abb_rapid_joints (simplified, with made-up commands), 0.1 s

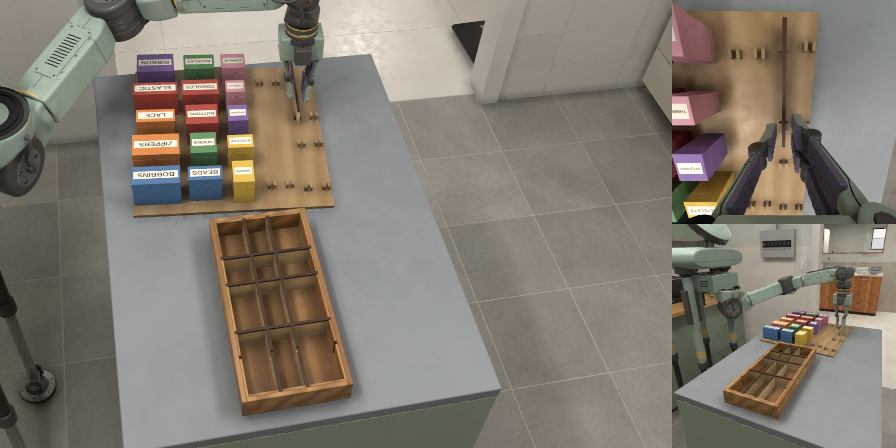R joints -56 104 81 74 -101 -102 75, 789 180 958, 0 0 -100, 100 -9 0, 18. Torso joints 607. Base. Camera 462 -1129 2136, 21 61 -76, 97 -23 8
MoveAbsJ [-56.3,104.2,80.9,74.4,-101.4,-102.2,74.7], v10, fine, tool0;
g_MoveTo 18.0;
Set_torso [607.0];
Set_base [0.0,0.0,0.0];

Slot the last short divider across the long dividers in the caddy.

MoveAbsJ [-56.8,102.3,81.5,76.1,-100.1,-100.9,74.1], v150, fine, tool0;
Set_base [0.0,0.1,0.0];
